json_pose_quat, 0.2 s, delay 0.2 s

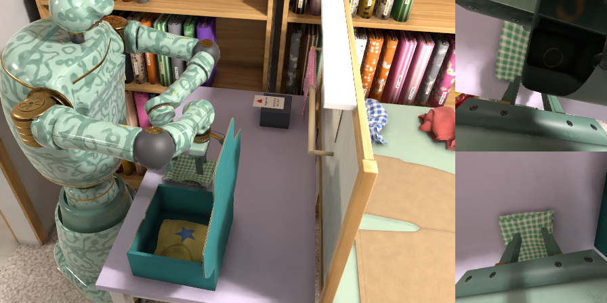R 436 -22 50, 0 2 -100, 1 -100 -2, 42. L 338 -24 51, 7 3 -100, 1 -100 -3, 42. Base. Camera 675 -936 944, -12 74 -66, 99 17 0
{"right": {"position": [0.436, -0.022, 0.050], "rotation": [0.011, -1.000, -0.003, 0.001], "gripper": 0.042}, "left": {"position": [0.338, -0.024, 0.051], "rotation": [0.014, -0.999, -0.004, -0.037], "gripper": 0.042}, "base": [0.000, 0.000, 0.000]}

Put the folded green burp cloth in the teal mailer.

{"right": {"position": [0.438, 0.026, 0.049], "rotation": [-0.022, -1.000, -0.003, 0.000]}, "left": {"position": [0.340, 0.024, 0.050], "rotation": [-0.020, -0.999, -0.005, -0.038]}}
